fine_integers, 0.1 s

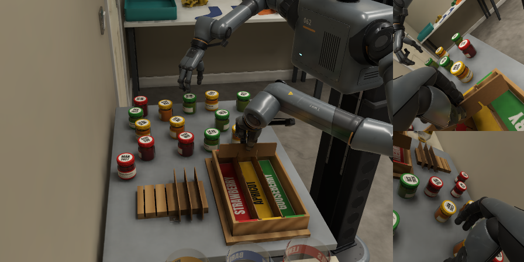R 402 -339 155, 0 0 -100, 88 47 0, 63, tips 16 7 123, 27 86 124, 6 87 124, -13 40 67. L 392 53 116, 3 -7 -100, 30 95 -6, 0, tips 17 -41 123, 24 -54 125, 6 -54 124, -13 -42 57. Camera 956 889 793, -36 -77 -53, -91 42 0
40245,-33890,15501,-16170,-26924,-60,6298,1646,699,12319,2718,8643,12444,560,8652,12435,-1310,4015,6662,39205,5251,11610,4720,30659,-1023,0,1666,-4067,12299,2415,-5442,12451,560,-5413,12395,-1347,-4201,5715

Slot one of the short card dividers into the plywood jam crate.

40258,-33888,15494,-16189,-26898,-78,6314,1659,709,12322,2759,8659,12445,560,8699,12427,-1312,4015,6673,39241,5623,10841,5089,30847,-1312,0,2073,-6511,11163,2316,-4053,11855,560,-4287,11821,-1330,-4165,5734
